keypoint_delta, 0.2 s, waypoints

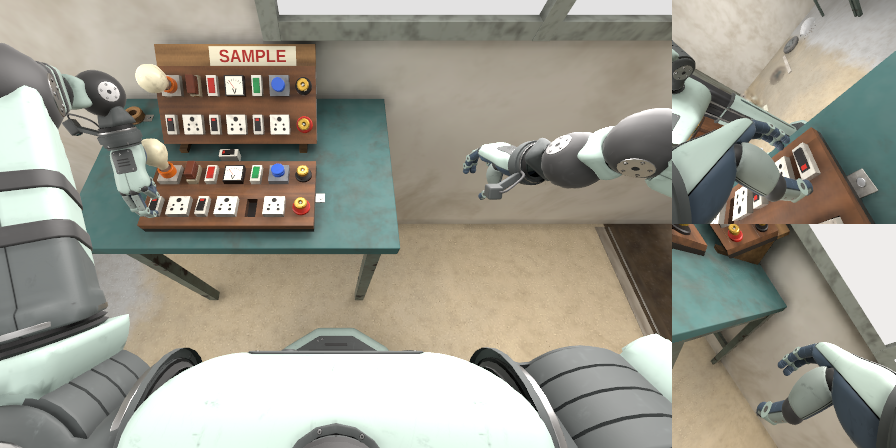R 276 469 330, 0 100 0, -17 0 98, 49, tips 12 8 104, 20 70 105, 5 70 105, -8 34 55. L -383 507 314, 0 100 1, -23 -1 97, 53, tips 13 -6 104, 20 -72 105, 5 -72 105, -8 -35 49. Base. Head 0 63. Camera 571, 0 89 45, 100 0 0

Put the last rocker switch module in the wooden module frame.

R500500499500501497500500506t500500500i500500500m500500500r500500500 L508492500475501499529501502t500503500i500495500m500495500r500501505 B500500500 E499500
